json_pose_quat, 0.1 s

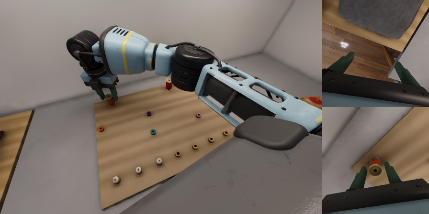R 627 -28 54, -1 0 -100, -62 -79 0, 48. L 352 507 182, 0 0 -100, 0 -100 0, 110. Base. Head -30 50. Camera 207 -38 420, 56 -32 -77, -50 -87 0
{"right": {"position": [0.627, -0.028, 0.054], "rotation": [0.000, 0.945, -0.326, -0.004], "gripper": 0.048}, "left": {"position": [0.352, 0.507, 0.182], "rotation": [0.000, -1.000, 0.000, -0.001], "gripper": 0.110}, "base": [0.000, 0.000, 0.000], "head": [-0.523, 0.874]}

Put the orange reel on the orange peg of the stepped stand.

{"right": {"position": [0.628, -0.029, 0.048]}, "left": {"position": [0.352, 0.507, 0.181], "rotation": [0.000, -1.000, 0.000, 0.000]}}
